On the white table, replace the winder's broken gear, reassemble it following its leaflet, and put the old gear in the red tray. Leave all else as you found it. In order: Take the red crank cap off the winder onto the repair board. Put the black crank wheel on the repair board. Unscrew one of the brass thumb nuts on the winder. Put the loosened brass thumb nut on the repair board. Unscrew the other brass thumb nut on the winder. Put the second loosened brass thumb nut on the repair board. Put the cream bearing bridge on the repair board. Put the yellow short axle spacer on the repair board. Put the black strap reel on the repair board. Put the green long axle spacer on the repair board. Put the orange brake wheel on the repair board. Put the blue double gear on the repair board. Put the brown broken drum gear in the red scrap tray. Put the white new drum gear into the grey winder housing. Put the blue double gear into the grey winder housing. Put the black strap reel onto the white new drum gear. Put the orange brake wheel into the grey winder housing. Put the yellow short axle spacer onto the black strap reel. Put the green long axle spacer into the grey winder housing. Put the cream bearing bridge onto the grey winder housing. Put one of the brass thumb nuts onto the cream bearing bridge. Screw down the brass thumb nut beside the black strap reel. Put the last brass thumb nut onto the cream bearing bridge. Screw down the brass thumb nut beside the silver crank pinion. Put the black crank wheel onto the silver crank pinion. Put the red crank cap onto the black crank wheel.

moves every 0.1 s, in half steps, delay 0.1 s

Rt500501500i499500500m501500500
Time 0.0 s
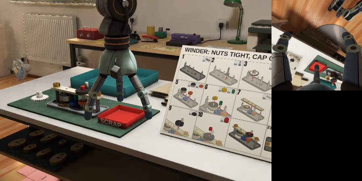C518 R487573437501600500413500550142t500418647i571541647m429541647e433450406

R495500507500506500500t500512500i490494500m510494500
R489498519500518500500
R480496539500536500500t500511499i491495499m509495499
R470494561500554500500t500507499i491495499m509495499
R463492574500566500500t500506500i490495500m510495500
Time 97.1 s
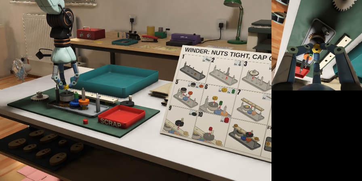C518 R429592548500600500554500584022t500480646i516509646m484509646e403466494

R443522475
R432536471
R430544471
R441546475499500502500
R457546483
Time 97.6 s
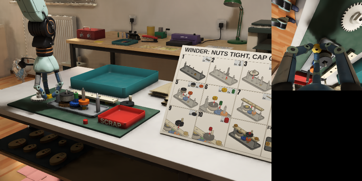C518 R412601541500600500554500584022t500480646i516509646m484509646e397465496

R472546488
R486540493
R496526499
R500518500
hold
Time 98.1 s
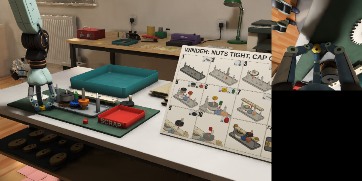C518 R408610539499600500554500584022t500480646i516509646m484509646e397470501

R500502500
Rt500508496i489495495
hold
Rt500506498i492496497m508496497
Rt500502500i497499499m503498499
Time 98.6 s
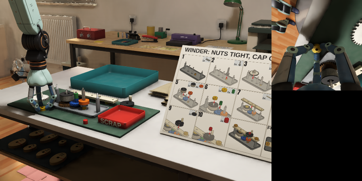C518 R408610539499600500554500584022t500481646i516509646m484509646e397471501

Rt500499500i501500500m499500500
Rt500497500i503501500m497502500
Rt500495500i504502500m496503500
Rt500493500i507504500m494504500
Rt500493500i507505500m493504500
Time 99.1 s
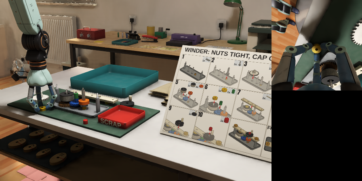C518 R408610539499600500554500584028t500477646i519510646m481511646e397471501

Rt500494500i507505500m493504500
R500500500t500498500m495503501
R500490500t500501500i504502501
R500476500t500502500i500500501
R504454501t500502500i498499500m501499500
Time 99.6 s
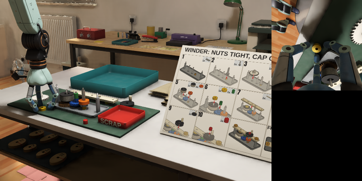C518 R408608539499600500554500584044t500472646i527515647m474515647e397469499

R511434506t500492500i505503500m495503500
R526426511t500487500i510506500m491505500
R543432517
R561446526i506503500
R572464530
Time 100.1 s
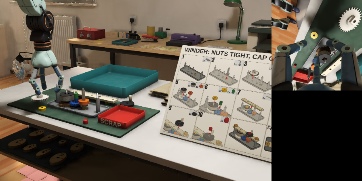C518 R415592542500600500554500584063t500460646i534520647m466519647e396461492

R570480531m499501500
R559490525
R539500516
R521506507501500498500
R509506503
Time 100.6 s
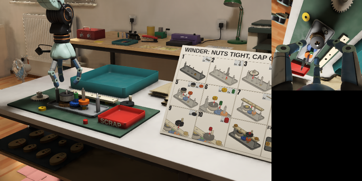C518 R430588548499600500554501584065t500459646i536520647m465520647e402465492

hold
hold
hold
R499514502
R499530502
R500546500
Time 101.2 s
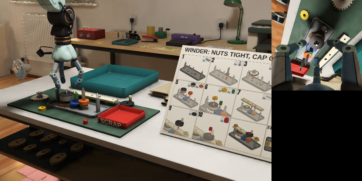C518 R431592548500600500554500584066t500459646i536520647m465520647e404467494

R500552500
R501544498
R500528500
R500512500
hold
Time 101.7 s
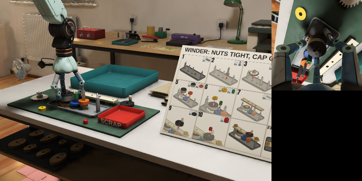C518 R431601548500600500554500584066t500459646i536520647m465520647e406472498

hold
Rt500505500i495498500m504497500
hold
Ri495498500m504497500
Rt500505500i496497500m505497500
Ri496497500m505498500
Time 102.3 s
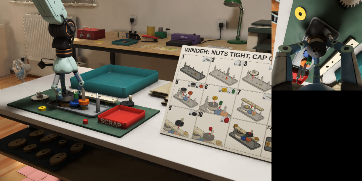C518 R431601548500600500554500584054t500465647i530518647m470517647e406472498

Rt500499500i496497500m505498500
Rt500503499i495497498m505497498
Rt500508497i490494496m510494496
Rt500513496i485492494m514492494
Rt500512497i486493495
R500494500
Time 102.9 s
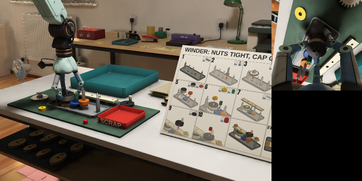C518 R431601548500600500554500584051t500466646i529517646m472516646e406472498

R500484500
R500470500m513492496
R500456500
R498454499
R498466499
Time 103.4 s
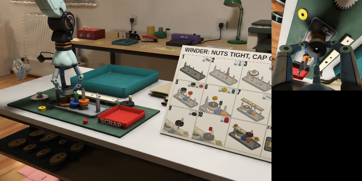C518 R431594548500600500554500584051t500466646i529517646m471516646e404469495

R500480500
hold
R502498501
hold
Ri487491496m513492495
R496494501
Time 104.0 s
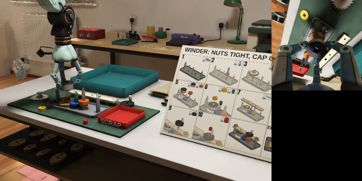C518 R431590548500600500554500584051t500466646i528517646m471516646e403466493

R490486499
R471484498
R442490496
R415500495498500499500
R400510494497500501500
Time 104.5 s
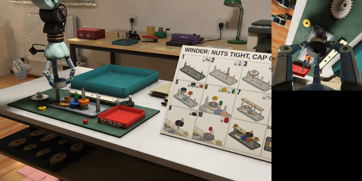C518 R422587548500600500554500584051t500466646i529517646m471516646e400463492

R400524494
R407538494
R425552496
R446562496
R471558498499500502500
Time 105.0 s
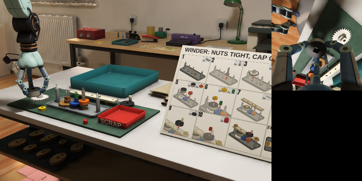C518 R398597547500600499554501584051t500466646i529517646m471516646e390463496

R485550499
R494538498
R498526499
R500514500
hold
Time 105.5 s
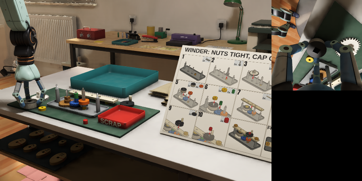C518 R395608546499600499554502584051t500466646i529517646m471516646e389470503

hold
Rt500508498i490494497m509494497
Rt500503499i497498499m503498499
Rt500499500i501500500m499501500
Rt500497500i503502500m497502500
Rt500495500i504502500m496502500
Rt500494500i506503500m494503500
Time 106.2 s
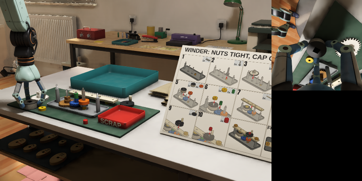C518 R395608546499600499554502584057t500463646i532518647m469518646e390471503

Rt500496500i504502500m496503500
hold
R500498500
R500488500
R502472501
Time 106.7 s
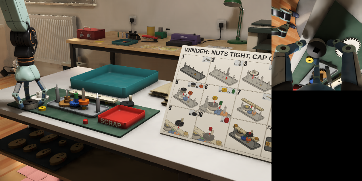C518 R395608546499600499554502584066t500459646i535520647m465520646e389471503

R509448499
R520432499t500506500i495497500m505497500
R546434495t500512500i490494500m510494500
R574446495t500512500i490494500m510494500
R594464491501500498500t500512500i489494500m510494500
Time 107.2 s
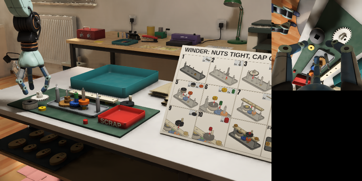C518 R402593546499600499554501584051t500467647i529517647m471517646e390463495

R605478491t500511500i490495500m510494500
R608486490t500503499i496498499m504498499
R607488492t500503500i496498500m503498500
R594490491t500503499i496498499m503498499
R577492492501500498500t500508498i491495497m508495497
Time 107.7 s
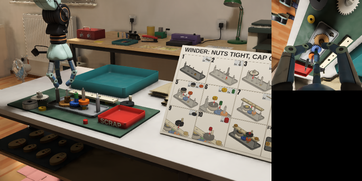C518 R430588543499600499554501584030t500477646i520511646m480512646e401462490

R555494494t500501500i498499500m501499500
R533496497t500503499i495497498m505497498
R515500499t500499501i501500501m499501501
Rt500504499i495497498m505497498
R500500500t500498501i504502502m497502502
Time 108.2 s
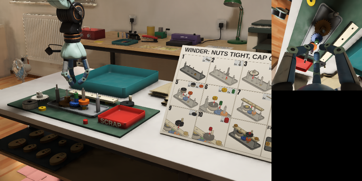C518 R441587542500600500554500584019t500482645i514508645m485509645e407464489

hold
hold
hold
R500512500
R498526499
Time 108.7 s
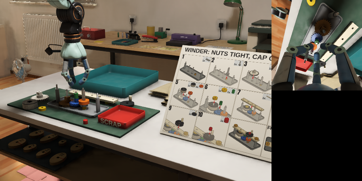C518 R441587542500600500554500584024t500480646i517510647m482510646e407464489

R498540499
R500546500
R500538500
R500522500
R500512500
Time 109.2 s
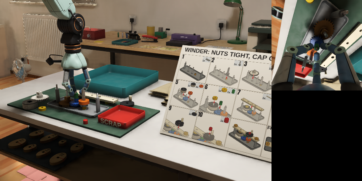C518 R441597542500600500554500584024t500480646i517510647m482510646e409469493

hold
hold
Rt500504500i496498500m504498500
hold
Ri495497500m504498500
Rt500504501i495497500m504498500
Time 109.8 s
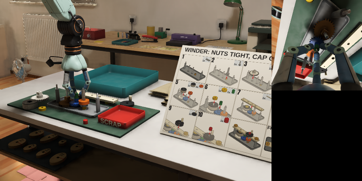C518 R441598542500600500554500584019t500483646i515509647m485509647e410470494

Rt500504501i495497500m504498500
Rt500504500i495497500m504497500
Rt500502499i497498498m503498499
Rt500505497i493496495m507496496
Rt500508495i489494492m511494493
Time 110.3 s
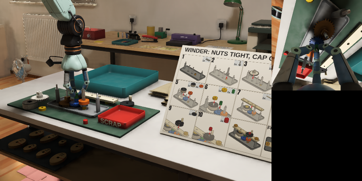C518 R441598542500600500554500584012t500485647i511507648m487507647e410470494

Rt500509495i488494493
R500496500i489494494
R500484500
R500470500
R500464500
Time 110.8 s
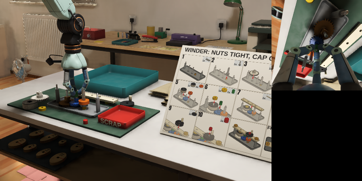C518 R441595542500600500554500584010t500487646i511506646m488507646e409469493

R500468500
R500482500
R500494500
hold
hold
R492498497
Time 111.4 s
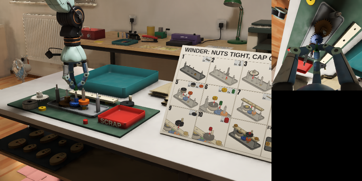C518 R441590542500600500554500584010t500487646i511506646m488507646e408466490

R483498494
R464512487
R448530479
R437542475
R433548474
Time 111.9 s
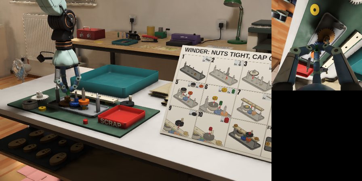C518 R432594538501600500554500584010t500487646i511506646m488507646e405464490

R440546477498502499500
R451544482
R466538488
R479532493i489495494m510493494
R489524494
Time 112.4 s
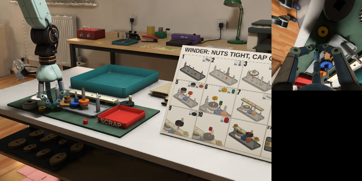C518 R418606533501600499555500584010t500487646i511506646m488507646e402467496

R496516499
hold
hold
hold
Rt500506497i492496496m508495495
Rt500502499i497499499m503498499
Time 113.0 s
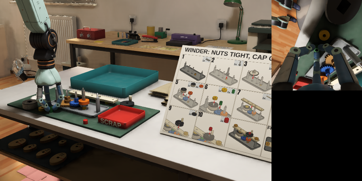C518 R418608533501600499555500584010t500487646i511506646m488507646e402469497

Rt500499500i501501500m499500500
Rt500497500i503502500m497502500
Rt500495500i504502500m496502500
Rt500494500i506503500m495503500
Rt500496500m497502500
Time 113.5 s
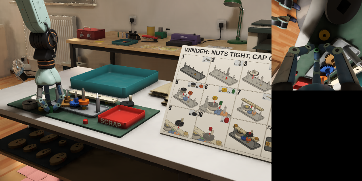C518 R418608533501600499555500584017t500483646i513508646m485508646e402469497

Ri503502500
R500498500
R500488500
R503474499
R511454500500502500500
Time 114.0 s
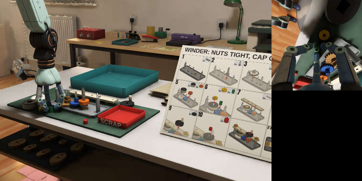C518 R418607533501600499555500584025t500479646i518510647m482510646e402468496

R525440502500508500500t500494500i506503500m494504500
R549434507502510501500t500488500i510506500m489506500
R571442510500512500500
R587452512500514500500
R588464510500512500500
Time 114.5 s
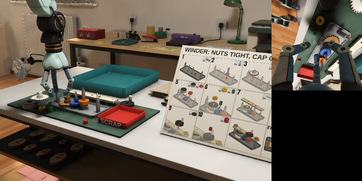C518 R430591535501600500562500579046t500468646i526515647m473515646e404461487

R581474510500510500500
R567484509500508500500
R547494506500506500500
R527502501500504500500
hold
